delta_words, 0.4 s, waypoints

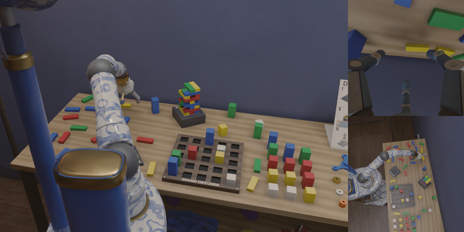R -226 834 1481, 4 82 57, -84 -28 46, 100, tips 0 -58 146, 50 29 147, -50 29 147. Base. Camera 915, 0 54 84, 100 0 0

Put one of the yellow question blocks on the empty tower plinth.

R left 30 down 27 away 55 tipaway 4 cw 3 open 1t500499501i500500500m500500500
